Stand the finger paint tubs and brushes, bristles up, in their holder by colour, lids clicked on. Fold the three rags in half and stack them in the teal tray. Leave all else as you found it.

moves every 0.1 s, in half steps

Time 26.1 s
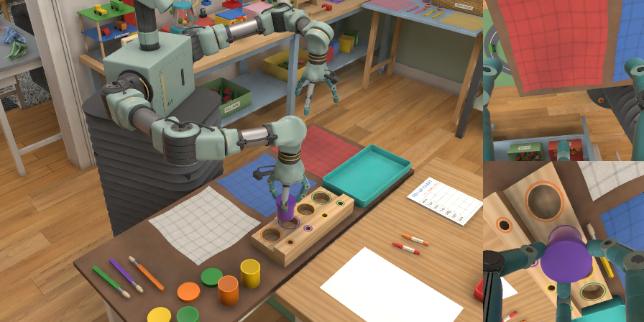C536 R530723507500600500522500598051t500469646i531519646m471517646e463660491 L562702618500600500460500408142t500582647i571459647m429459647e539651685

Rt501522492i467482484m530486486
hold
hold
hold
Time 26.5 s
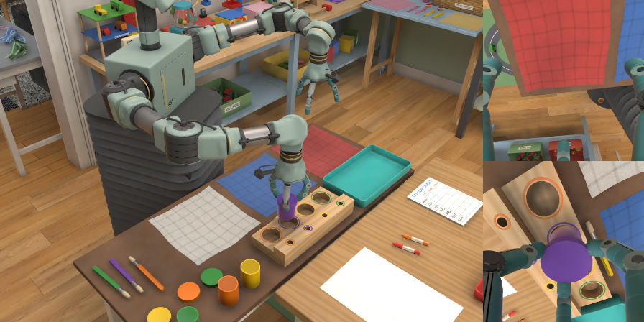C536 R531722508500600500522500598052t500469646i531519646m471517646e464660492 L563702619500600500460500408142t500582647i571459647m429459647e539651686

Rt501521492i468483485
Rt501521492i469483485m528486487
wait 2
R504508501
R507516501
R510524501
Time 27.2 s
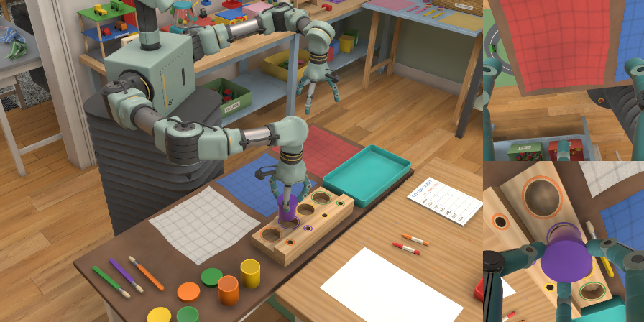C536 R531724508500600500522500598052t500469646i532519646m471517646e465661492 L563702620500600500460500408142t500582647i571459647m429459647e539651686

R511524502
R511522502
R509520502
R507512501
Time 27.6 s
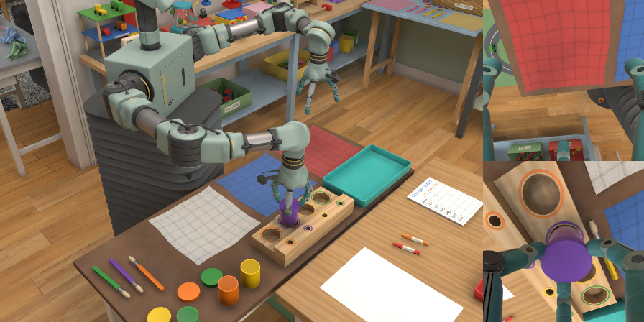C536 R533728508500600500522500598052t500469646i532519646m471517646e466664493 L563702620500600500460500408142t500582647i571459647m429459647e539651686

R504506501
hold
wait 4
R504500501
hold
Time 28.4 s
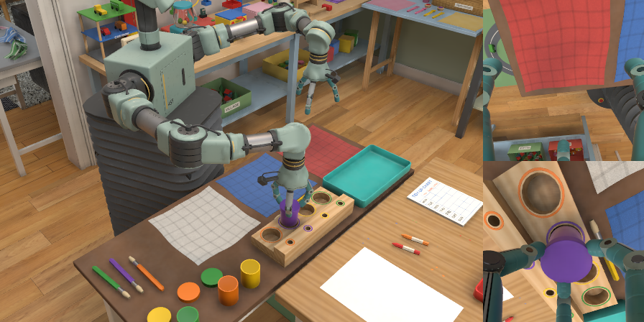C536 R533728508500600500522500598052t500469646i532519646m471517646e466664493 L563702620500600500460500408142t500582647i571459647m429459647e539651686

hold
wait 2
R502504501
R502510501
R502514501
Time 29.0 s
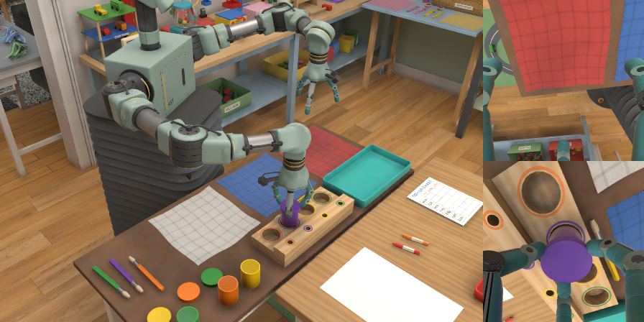C536 R533729508500600500522500598052t500469646i532519646m471517646e466665494 L563702620500600500460500408142t500582647i571459647m429459647e539651686

R502514501
R502514501
R502514501t501520492i469483486m527487488
R502514501
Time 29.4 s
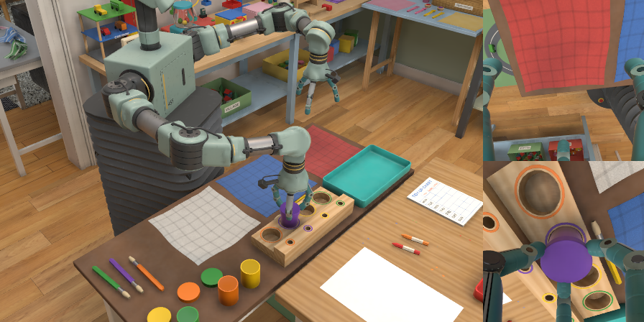C536 R533732508500600500522500598052t500469646i532519646m471517646e466666493 L563702620500600500460500408142t500582647i571459647m429459647e539651686

R502514501
R502514501
R502514501
R502512501
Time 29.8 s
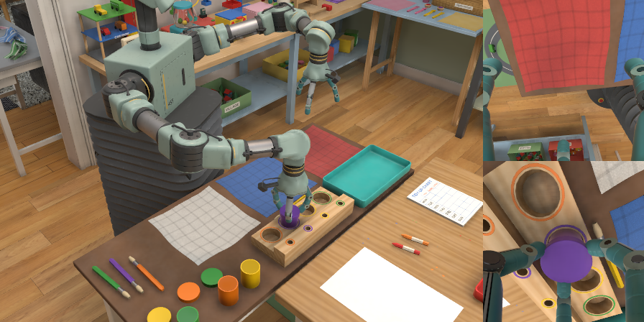C536 R533734508500600500522500598052t500469646i532519646m471517646e467668493 L563702620500600500460500408142t500582647i571459647m429459647e539651686

R502512501
hold
hold
hold
R502502501t501516495i476487491m521490492
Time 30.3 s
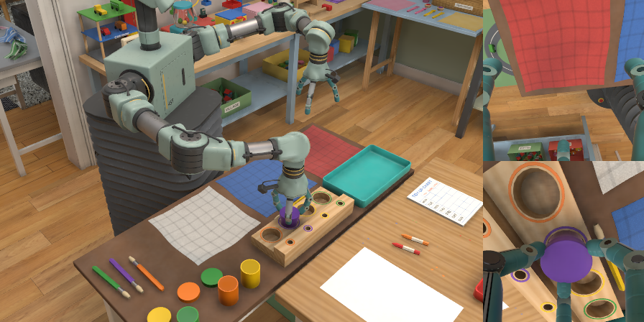C536 R533736508500600500522500598052t500469646i532519646m471517646e467669493 L563702620500600500460500408142t500582647i571459647m429459647e539651686

Rt500505499i491495498m508496498
Rt500499500i501500500m499500500
Rt500498500i502501500m499501500
Rt500497500i502501500m498501500
Rt500496500i503502500m497502500
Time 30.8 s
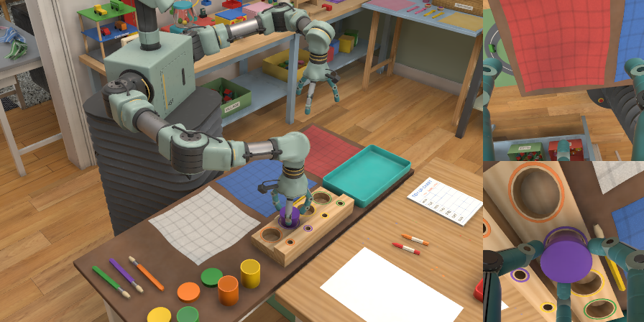C536 R533736508500600500522500598057t500466646i534520647m469519646e467669493 L563702620500600500460500408142t500582647i571459647m429459647e539651686

Rt500489500i507504500m492505500
Ri506503500m493504500
Ri503501500m495502500
hold
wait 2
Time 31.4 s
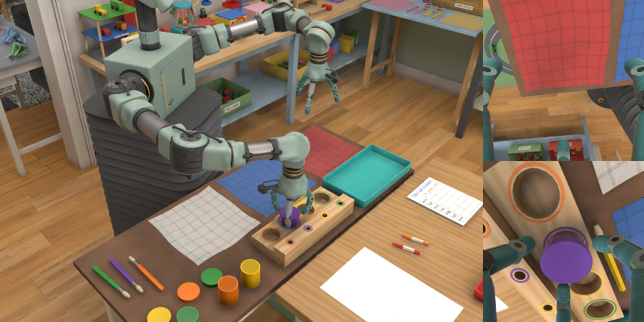C536 R533736508500600500522500598074t500455646i540523647m461522646e467669493 L563702620500600500460500408142t500582647i571459647m429459647e539651686

R503482500
R501462498
R498440496
R489432491
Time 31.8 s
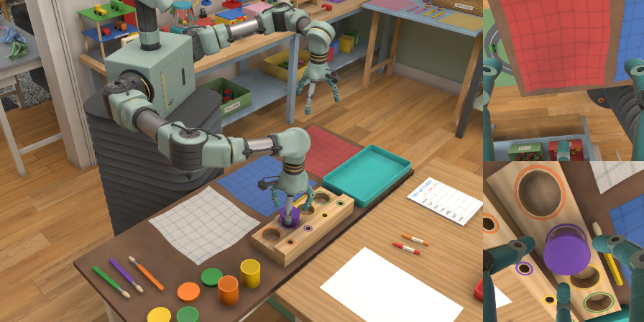C536 R533732508500600500522500598074t500455646i540523647m461522646e466666493 L563702620500600500460500408142t500582647i571459647m429459647e539651686

R470442477
R450460459500498500500
R430482444
R423494436500496500500
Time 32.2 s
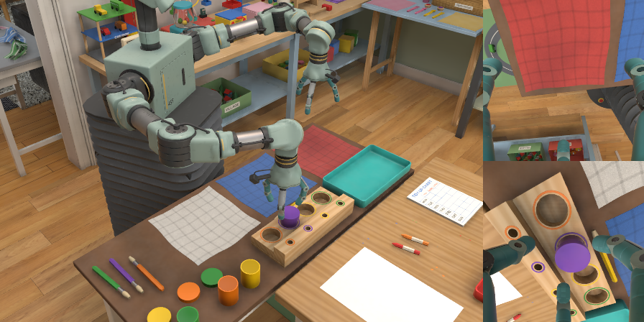C536 R526722502501600500521500598074t500455646i540523647m461522646e458660488 L563702620500600500460500408142t500582647i571459647m429459647e539651686

R417500433
R419500432
R416500432500498503500
R416500432500496503500
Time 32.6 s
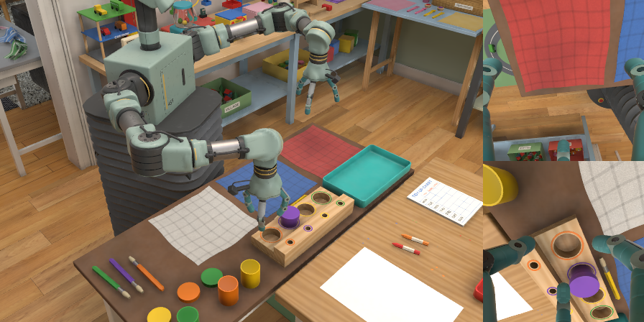C536 R511722490501600500520500598074t500455646i540523647m461522646e443660480 L563702620500600500460500408142t500582647i571459647m429459647e539651686

R416500432
R419500432500496500500
R419500432
R419500432
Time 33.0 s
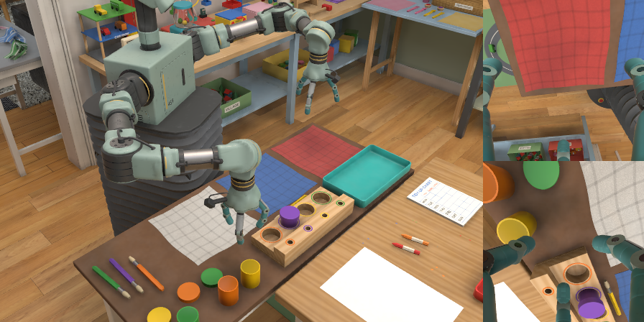C536 R497722478500600500517500598074t500455646i540523647m461522646e428661475 L563702620500600500460500408142t500582647i571459647m429459647e539651686

R416500432499498502500
R419502435
R429510441499496502500
R443522453
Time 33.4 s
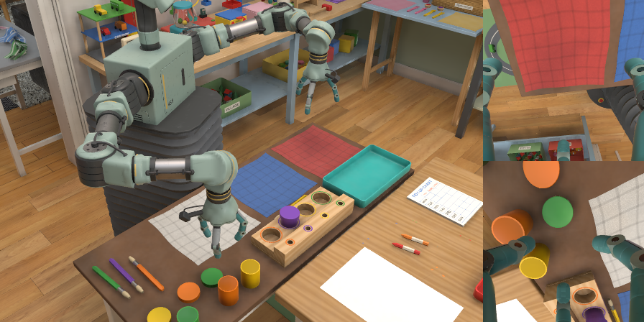C536 R484723468500600500516500599074t500455646i540523647m461522646e414662473 L563702620500600500460500408142t500582647i571459647m429459647e539651686

R464536468
R480546483
R494544495
R500536500500500500500
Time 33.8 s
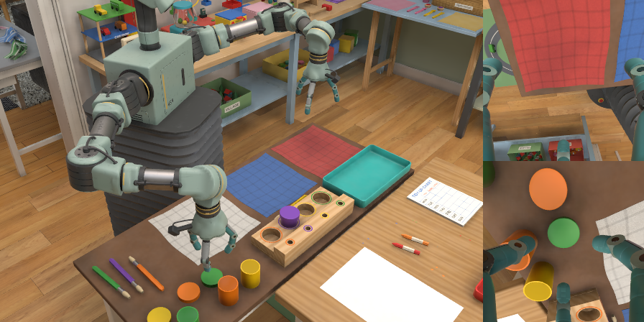C536 R477730462500600500515500599074t500455646i540523647m461522646e409665473 L563702620500600500460500408142t500582647i571459647m429459647e539651686

R503522503
hold
hold
hold
R503508500
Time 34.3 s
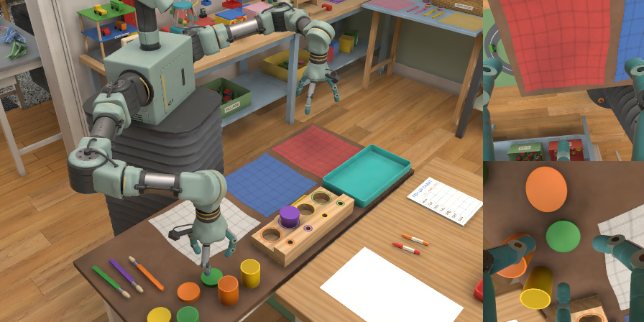C536 R477733462500600500515500599074t500455646i540523647m461522646e409666473 L563702620500600500460500408142t500582647i571459647m429459647e539651686

R503518500
R502528501
R502530501
R502530501
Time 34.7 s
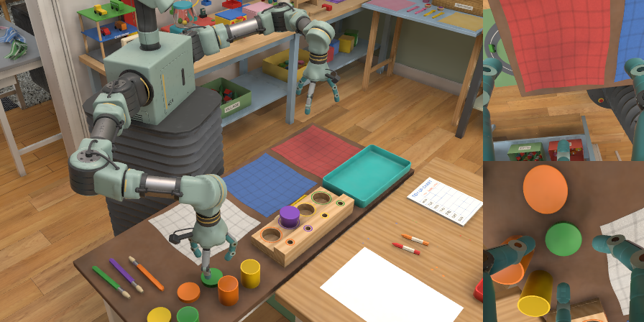C536 R477736462500600500515500599074t500455646i540523647m461522646e410667473 L563702620500600500460500408142t500582647i571459647m429459647e539651686

R502530501
R500530503
R502530501
R502530501
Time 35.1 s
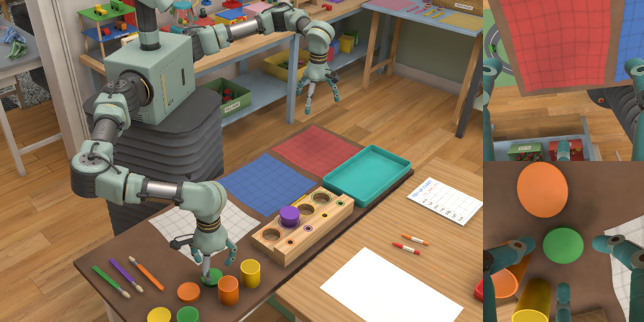C536 R477741462500600500515500599074t500455646i540523647m461522646e410669473 L563702620500600500460500408142t500582647i571459647m429459647e539651686

R502528501
R502528501
R502528501
R502526501
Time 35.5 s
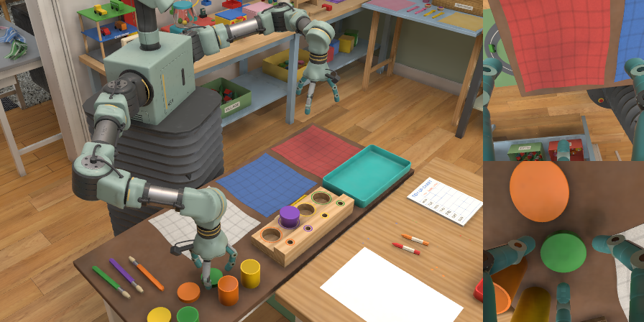C536 R477746462500600500515500599074t500455646i540523647m461522646e411671473 L563702620500600500460500408142t500582647i571459647m429459647e539651686

R502524501
R502514501
R502508501
hold
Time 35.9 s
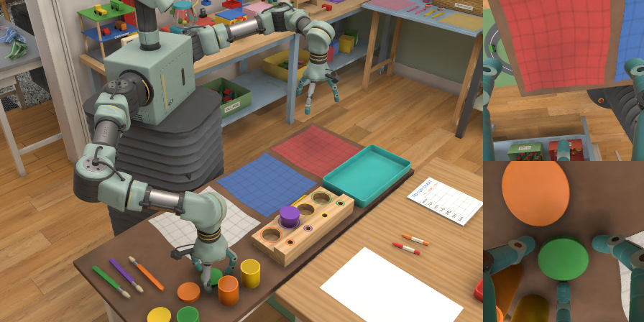C536 R477750462500600500515500599074t500455646i540523647m461522646e411672473 L563702620500600500460500408142t500582647i571459647m429459647e539651686

hold
hold
Rt500508500i493496500m507496500
Rt500512500i490494500m510494500
Rt500512500i489494500m510494500
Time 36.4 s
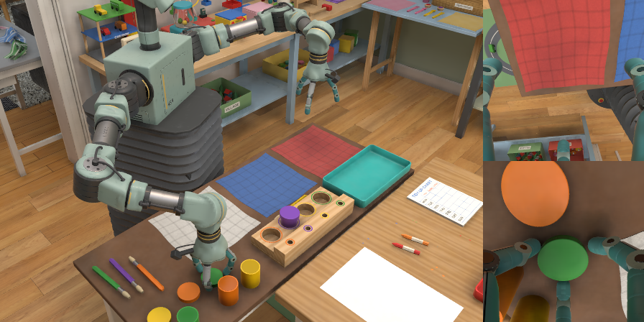C536 R477750462500600500515500599058t500464647i533519647m468518646e411672473 L563702620500600500460500408142t500582647i571459647m429459647e539651686

Rt500505500i494497500m504498500
Rt500505499i493496499m506497499
Rt500517494i478488491m521488492
Rt500528488i466480482m533480482
Rt500530486i464479479m536479479
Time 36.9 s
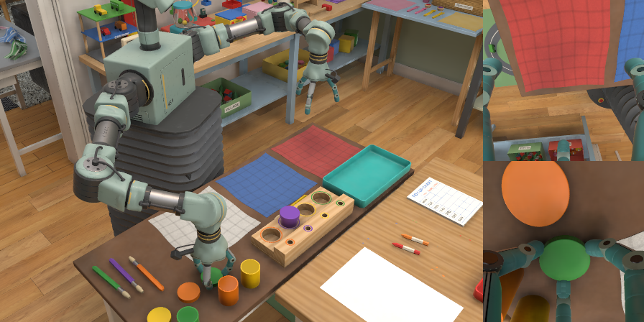C536 R477750462500600500515500599053t500466646i531518646m470517646e411672473 L563702620500600500460500408142t500582647i571459647m429459647e539651686

Rt500528488i465479481m534480481
Ri466479481
Rm534481481
Rm534481482
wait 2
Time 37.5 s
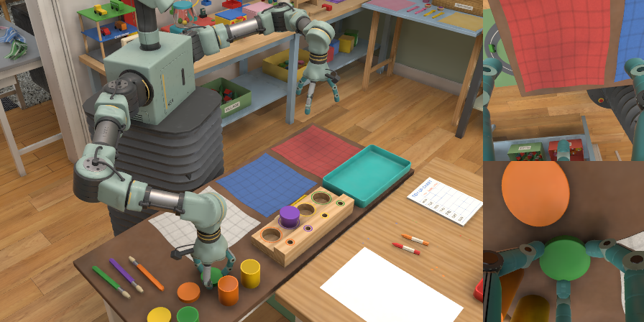C536 R477750462500600500515500599052t500467646i530519646m470517646e411672473 L563702620500600500460500408142t500582647i571459647m429459647e539651686

R502482501e496488499
R502462501t500526489i467478482m533481482
R503434503
R503418503
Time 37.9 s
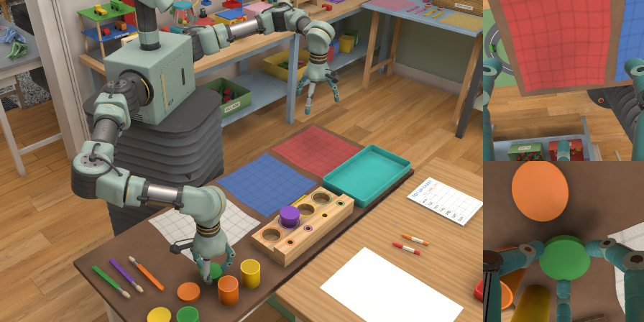C536 R477743462500600500515500599052t500467646i531518646m471517646e410670473 L563702620500600500460500408142t500582647i571459647m429459647e539651686

R503408500
R501410496
R496426480
R490448460
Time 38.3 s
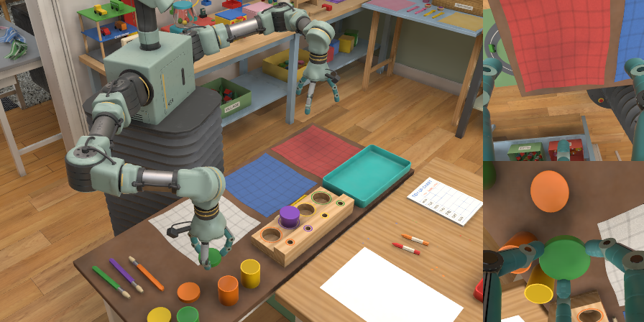C536 R477728461500600500515500599052t500467646i531518646m471517646e409665473 L563702620500600500460500408142t500582647i571459647m429459647e539651686

R483472435
R477490419
R475498410
R474500408
